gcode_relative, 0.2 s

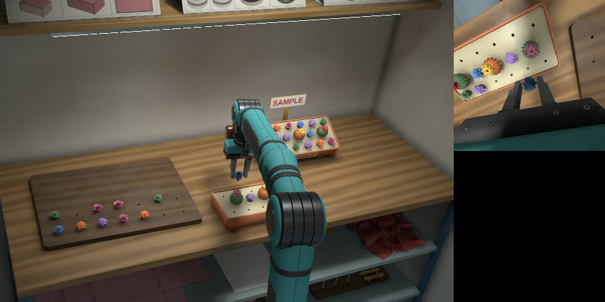R 717 -43 119, 0 1 -100, -1 100 1, 32. Base. Camera -756 440 1190, 81 -24 -54, -22 -97 10

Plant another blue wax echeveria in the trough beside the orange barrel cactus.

G91 G1 X3.0 Y-46.2 Z-4.2 A0.0 B0.0 C0.0 S28.7
